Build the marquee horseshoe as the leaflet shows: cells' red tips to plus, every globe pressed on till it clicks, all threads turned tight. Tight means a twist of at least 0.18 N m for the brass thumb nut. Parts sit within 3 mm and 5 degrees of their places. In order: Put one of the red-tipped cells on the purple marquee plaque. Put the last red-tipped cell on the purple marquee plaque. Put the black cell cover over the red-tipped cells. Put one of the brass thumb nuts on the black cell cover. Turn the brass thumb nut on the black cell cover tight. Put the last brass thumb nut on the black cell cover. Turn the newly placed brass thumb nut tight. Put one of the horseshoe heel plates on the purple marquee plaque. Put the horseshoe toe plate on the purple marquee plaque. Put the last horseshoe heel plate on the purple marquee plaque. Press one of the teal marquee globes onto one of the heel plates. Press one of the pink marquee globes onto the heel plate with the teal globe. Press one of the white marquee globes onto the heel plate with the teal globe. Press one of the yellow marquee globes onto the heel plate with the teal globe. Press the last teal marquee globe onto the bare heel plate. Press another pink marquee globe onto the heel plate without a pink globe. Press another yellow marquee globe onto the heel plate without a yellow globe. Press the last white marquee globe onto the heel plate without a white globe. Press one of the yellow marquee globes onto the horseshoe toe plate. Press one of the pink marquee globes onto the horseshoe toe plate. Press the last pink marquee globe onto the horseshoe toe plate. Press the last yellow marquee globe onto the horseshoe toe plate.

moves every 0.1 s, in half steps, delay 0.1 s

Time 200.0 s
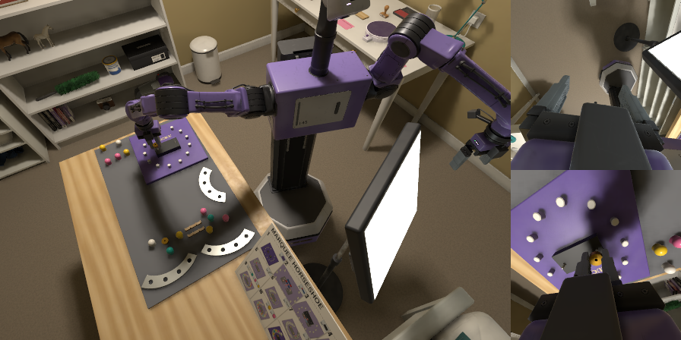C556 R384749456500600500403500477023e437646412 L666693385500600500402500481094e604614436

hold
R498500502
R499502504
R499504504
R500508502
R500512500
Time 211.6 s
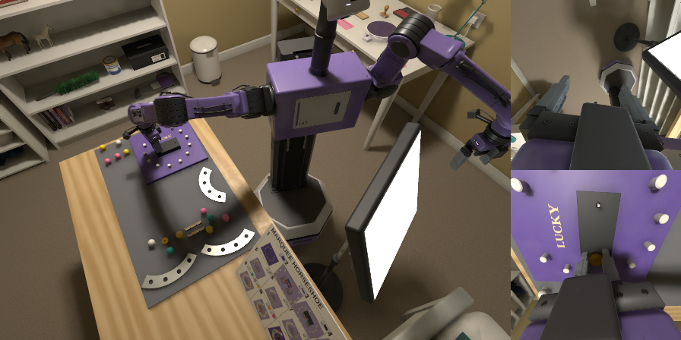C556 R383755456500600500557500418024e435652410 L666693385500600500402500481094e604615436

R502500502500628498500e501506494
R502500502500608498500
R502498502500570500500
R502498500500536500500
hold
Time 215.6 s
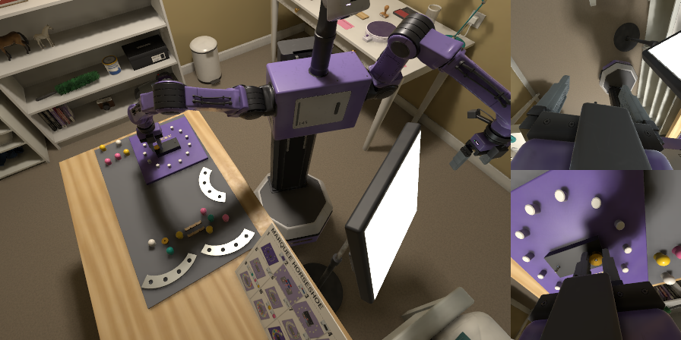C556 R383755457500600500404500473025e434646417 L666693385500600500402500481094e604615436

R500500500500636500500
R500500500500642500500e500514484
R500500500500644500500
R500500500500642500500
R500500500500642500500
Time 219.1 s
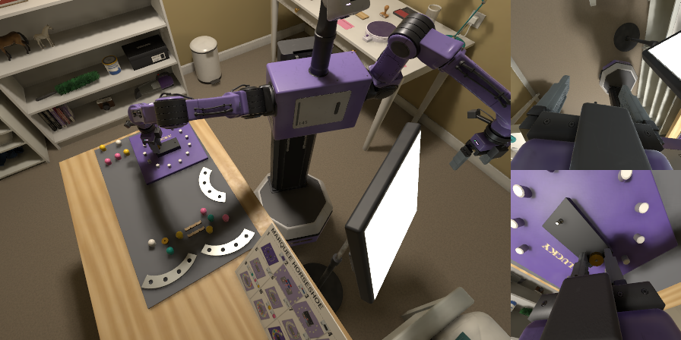C556 R384755457500600500497500400032e435653409 L666693385500600500402500481094e604615436

R498500500500358500500
R500500500500356500500
R500500500500356500500
R500500500500358500500
R500500500500358500500e499498504
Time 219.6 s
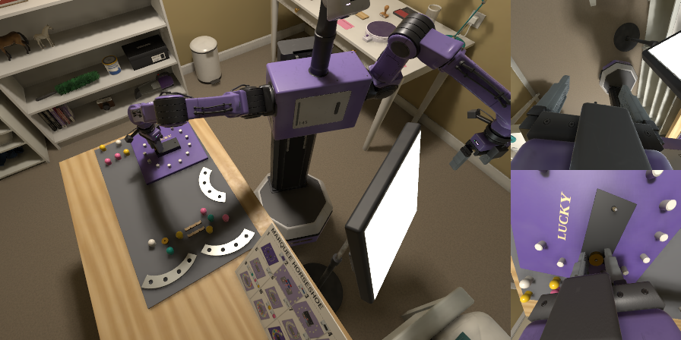C556 R383755456500600500588500453032e435652410 L666693385500600500402500481094e604615436

R500500500500358500500
R500500500500356500500
R500498500500356500500
R500498500500356500500
R500500500500356500500e499496504
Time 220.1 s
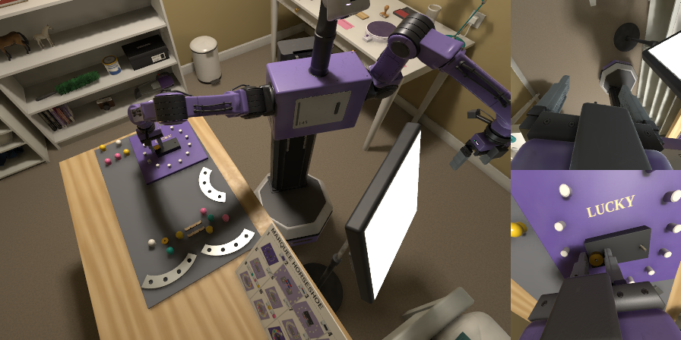C556 R383755457500600500586500551032e435651411 L666693385500600500402500481094e604615436

R502500500500356500500
R500500500500358500500
R500500500500358500500
R500500500500358500500e501496504
R500500502500356500500
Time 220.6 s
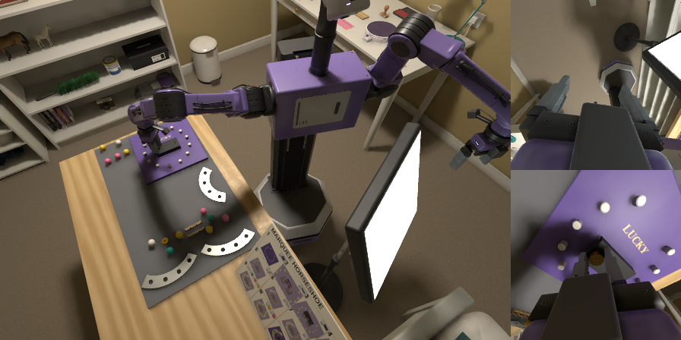C556 R383755456500600500500500600032e434650412 L666693385500600500402500481094e604614436

R500498502500356500500
R500498500500356500500
R500500500500356502500
R500500500500358502500
R500500500500358502500e501492506
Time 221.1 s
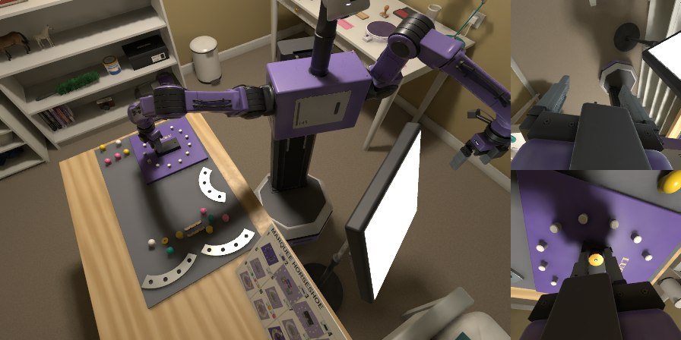C556 R383755457500600499414500551032e434648414 L666693385500600500402500481094e604615436

R500500500500360500500
R502500500502372500500
R502500500500398500500
R500500500500460500500
R500500500500524500488
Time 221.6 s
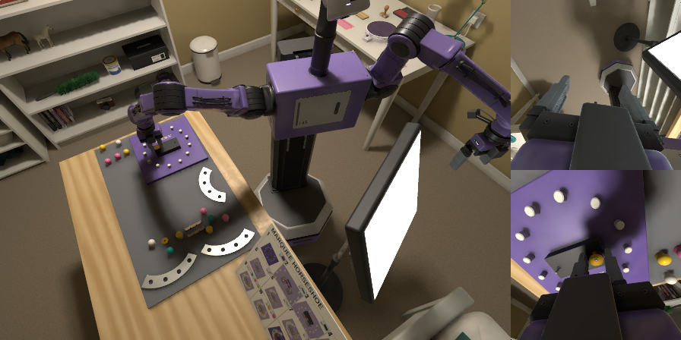C556 R383755456500600500405500469032e434646416 L666693385500600500402500481094e604615436

R500500500500584500500
R500500500500618500500
R500500500500634500500
R500500500500640500494e502514484
R500500500500642500500
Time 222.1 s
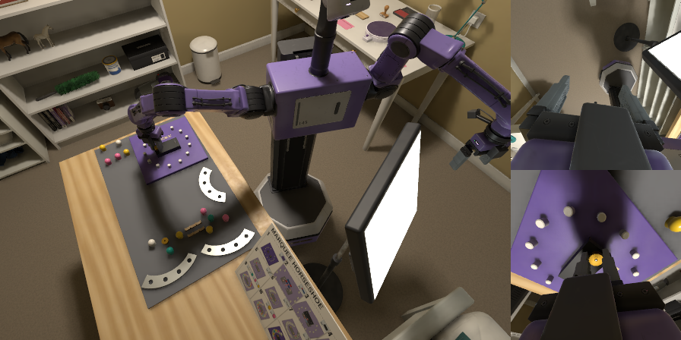C556 R383755457500600500404500528025e434647415 L666693385500600500402500481094e604615436

R500500500500644500500
R500498500500644500500
R500498500500644500500
R500498500500642500500
R500498500500642500500
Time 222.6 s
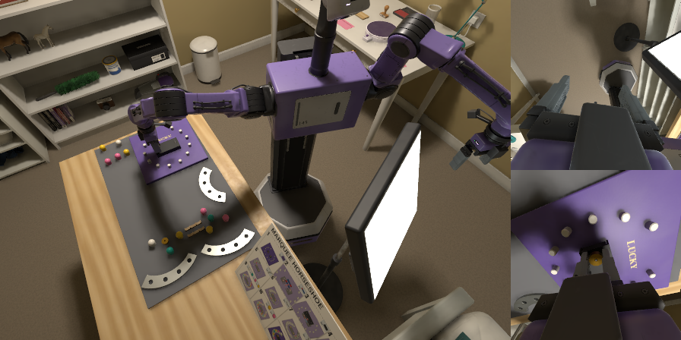C556 R384755456500600500475500597025e434649413 L666693385500600500402500481094e604615436

R500498500500644500500e500510490
R500498500500644500500
R500498500500644500500
R500498500500642500500
R500498500500642500500
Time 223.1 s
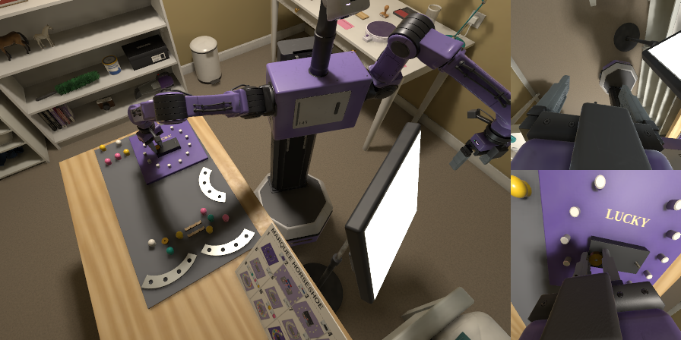C556 R383755456500600500571500571025e435651411 L666693385500600500402500481094e604615436

R500498500500642500500
R500498502500644500500e501508492
R500498502500644500500
R500498502500644500500
R500498502500644500500
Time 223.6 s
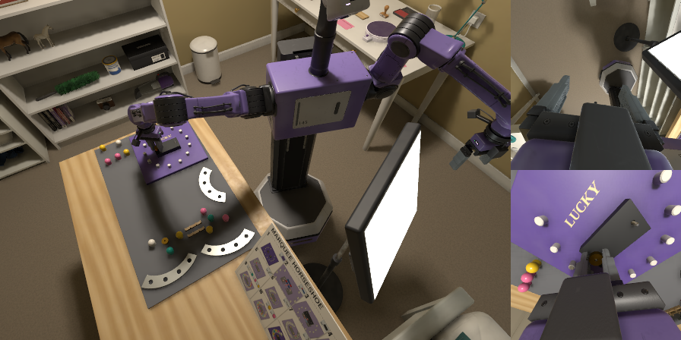C556 R383755456500600500597500476025e435652410 L666693385500600500402500481094e604614436

R500498500500642500500
R500498500500642500500
R500498500500642500500e501506494
R500498500500642500500
R500498500500628500500
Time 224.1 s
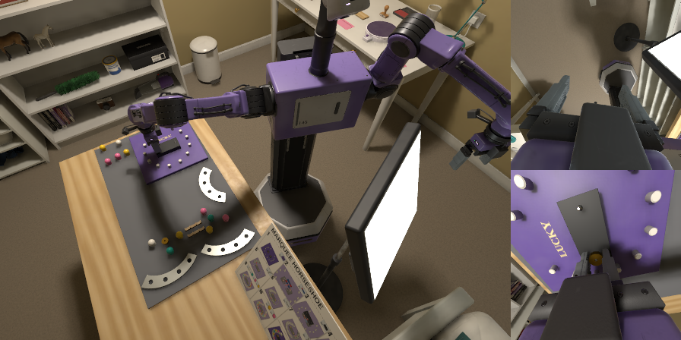C556 R383755456500600500530500404025e435653409 L666693385500600500402500481094e604614436

R500498500500608500500
R500498500500570500500
hold
hold
R500498500500504500500
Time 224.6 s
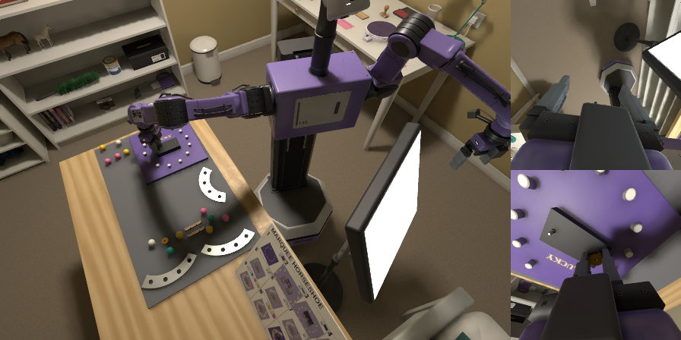C556 R383755456500600500471500404025e435653409 L666693385500600500402500481094e604614436

hold
hold
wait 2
R500498500500470500510
R500498500500438500507
R502498500500400500500e502500498
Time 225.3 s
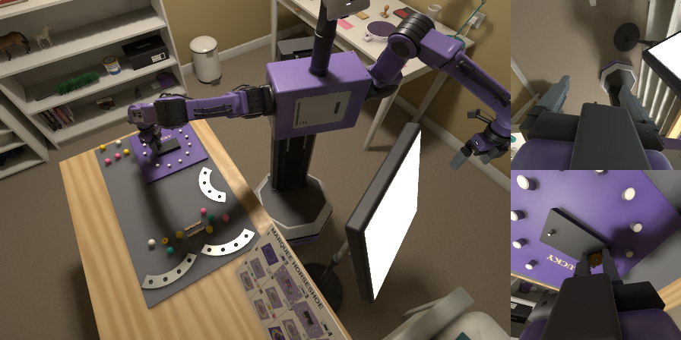C556 R383755456500600500471500404025e435653409 L666693385500600500402500481094e604614436

R502500502500378500500
R502500502500364500500
R500500500500360500500
R500500500500358500500
R500500500500358500500e500498502
